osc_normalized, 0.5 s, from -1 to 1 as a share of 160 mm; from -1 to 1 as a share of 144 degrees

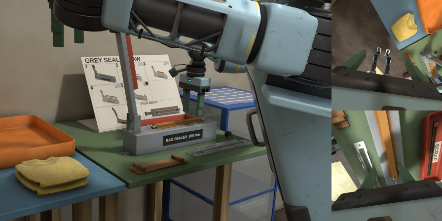R 258 -518 119, 2 0 -100, 71 -70 1, 58. L 496 20 379, 0 0 -100, 0 -100 0, 110. Base. Camera 177 868 441, 12 -97 -23, -99 -13 4

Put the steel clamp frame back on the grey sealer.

[-0.681, -0.018, -0.035, -0.002, 0.000, 0.000, -0.06, 0.000, 0.000, 0.000, 0.000, 0.000, 0.000, -1.00, 0.000, 0.000, 0.000]
